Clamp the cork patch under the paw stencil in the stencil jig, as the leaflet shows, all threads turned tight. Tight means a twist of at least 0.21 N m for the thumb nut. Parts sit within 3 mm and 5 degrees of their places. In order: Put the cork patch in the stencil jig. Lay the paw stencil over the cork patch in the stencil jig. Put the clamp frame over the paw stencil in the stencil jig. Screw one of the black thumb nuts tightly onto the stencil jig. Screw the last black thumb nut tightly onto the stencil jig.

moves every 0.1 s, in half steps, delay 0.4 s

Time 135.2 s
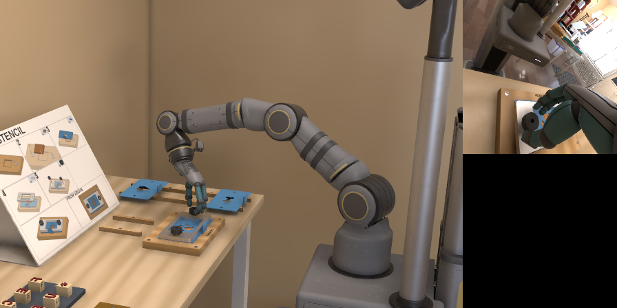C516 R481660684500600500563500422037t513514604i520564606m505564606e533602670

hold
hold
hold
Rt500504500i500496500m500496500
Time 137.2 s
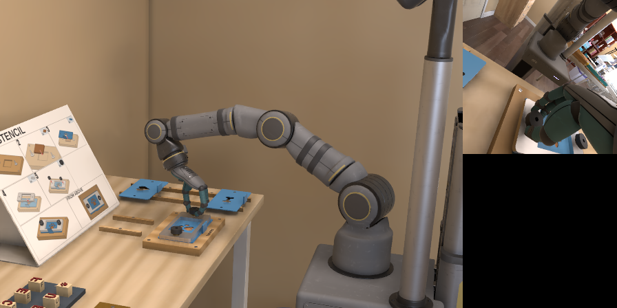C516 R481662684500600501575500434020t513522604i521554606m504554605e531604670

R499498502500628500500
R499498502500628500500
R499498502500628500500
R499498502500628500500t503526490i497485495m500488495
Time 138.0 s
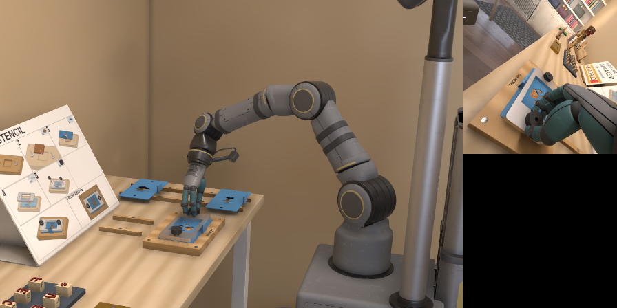C516 R481662684501600500441501419020t513522604i521554606m504554605e553582665

R502500501500600500500
R502500501500578500500
R502500501501562498500
R500500500501558498500
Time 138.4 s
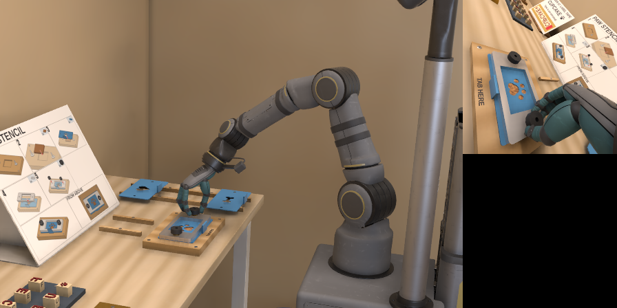C516 R481662684501600499401501487019t513522604i520554606m504554605e563574652

R500500500501558498500e489498464
R500500500501558498500
R500500500501558498500
R500500503503560497500
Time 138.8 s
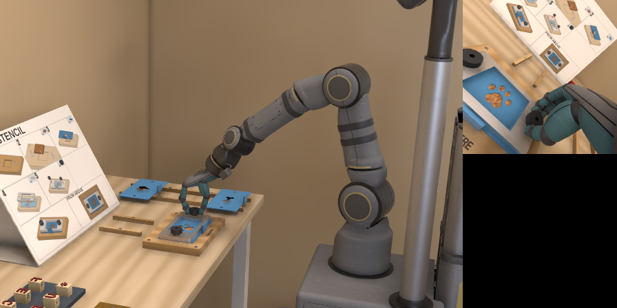C516 R481662684500600499407501537019t513523604i520555606m504554605e564572646

R500500503503574497500
R500500503503596497500
R500498503503616497500
R500498503503626497500
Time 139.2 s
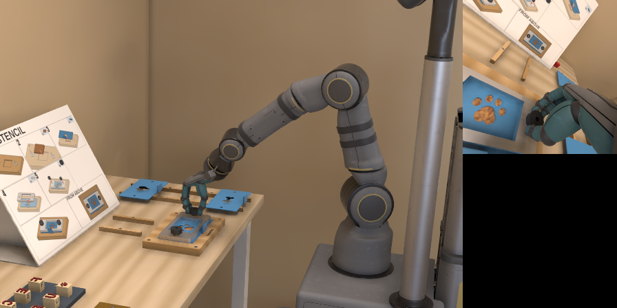C516 R481662684499600498424501565019t512523604i520555606m504554606e563572641

R502498501503630497500
R502498501503630497500
R502500501501628498500
R500500500500628500500t501526490i498484494m501488494
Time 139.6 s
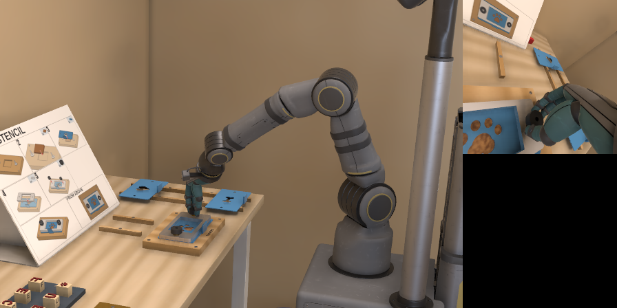C516 R481662684499600498480502598019t513522604i520555606m504554605e551577632

R500500500500628500500
R500500500498626499500
R500500500498618499500
R500498500498602499500
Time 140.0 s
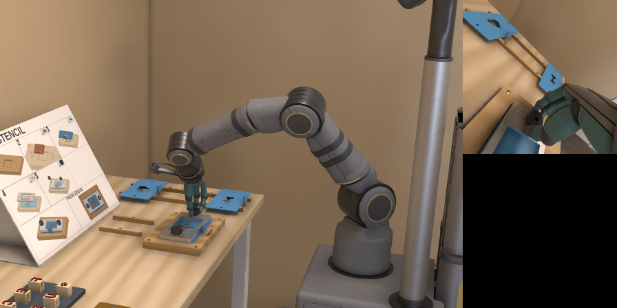C516 R481662684499600500558501582019t513522604i520555606m504554605e534590630

R501498498500582500500t505525491
R501498498500560500500
R501498498500538500500
Rt506526490
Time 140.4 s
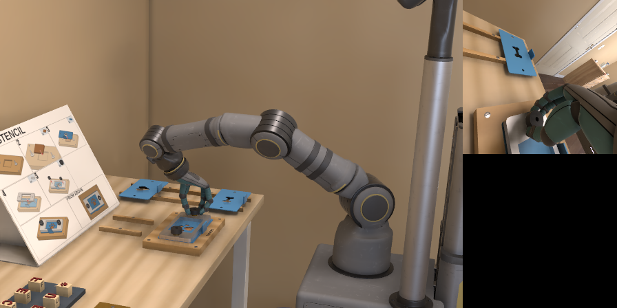C516 R481662684499600501598500517019t510523604i521554606m506555605e523603640

hold
R500498500499500502500
hold
hold
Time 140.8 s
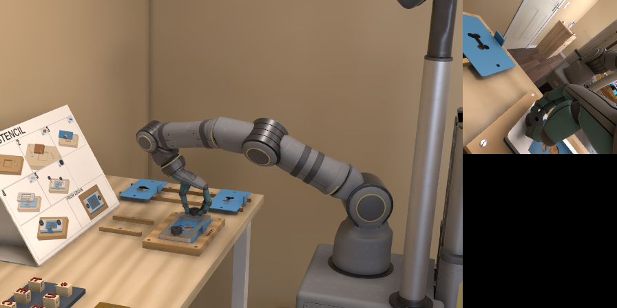C516 R481662684500600501598500482019t511522604i521554606m506555605e521606645

Rt502514496i498492497m499493497
Rt500499500i500499500m500499500
Ri500501500m500501500
Rt500499500i500501500m500502500
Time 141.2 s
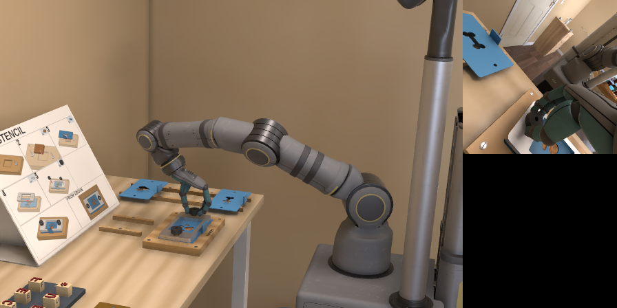C516 R481662684500600501598500481020t512522604i521554606m506554605e521606645

Rt500499500i500502500m500502500
Rt500498500i500502500m500502500
R502500501t500492500i500510500m500508500
Rt501494500i498509499m500507500
Rt501496500i498506499
Ri499501500
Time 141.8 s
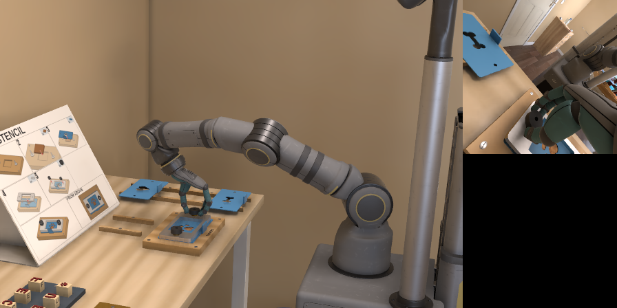C516 R481662684500600501598501481025t512519604i522557606m506557606e521606645

R502494501500492500500t500501500m499500500
R502486501500478500500i500499500
R500482500500456500500
R500482500500434500500
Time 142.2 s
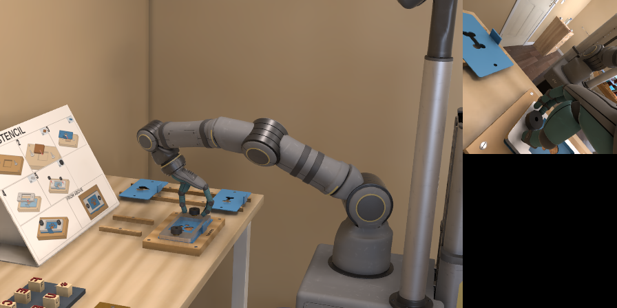C516 R481662684500600501598501481038t513514604i520565605m506564606e521606645

R499486502500410500500
R500490503500390500500
R502494501501376498500
R502498501501370498500
